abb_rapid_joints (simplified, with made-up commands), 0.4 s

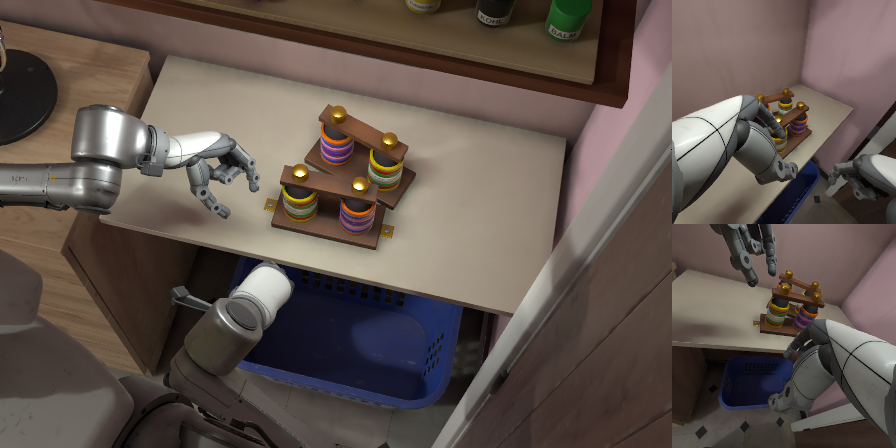R joints 12 32 -68 141 -15 -99 90, 385 -81 103, 6 25 -97, 98 -21 0, 44, tips 12 9 134, 16 92 135, 7 47 80, -11 43 71. L joints 29 35 -49 135 29 -70 75, 490 -8 201, -15 -55 -82, -97 26 0, 27, tips 14 -20 134, 16 -81 135, 7 -47 80, -11 -43 71. Torso joints 862. Base. Camera 13 -385 1287, 41 18 -89, 44 -90 2
T_ROB_R: MoveAbsJ [11.6,32.5,-68.0,140.9,-15.0,-98.5,89.7], v10, fine, tool0;
T_ROB_R: g_MoveTo 43.8;
T_ROB_R: Set_thumb [11.8,9.3,134.1];
T_ROB_R: Set_index [15.9,91.7,135.3];
T_ROB_R: Set_middle [6.8,47.1,80.1];
T_ROB_R: Set_ring [-10.7,43.5,71.3];
T_ROB_L: MoveAbsJ [28.6,35.2,-49.0,134.5,29.1,-70.0,75.1], v10, fine, tool0;
T_ROB_L: g_MoveTo 27.1;
T_ROB_L: Set_thumb [13.6,-20.4,133.8];
T_ROB_L: Set_index [16.0,-80.7,135.3];
T_ROB_L: Set_middle [7.0,-46.6,79.7];
T_ROB_L: Set_ring [-10.7,-43.5,70.9];
Set_torso [862.0];
Set_base [0.0,0.0,0.0];

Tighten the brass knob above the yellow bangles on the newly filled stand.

Stop;
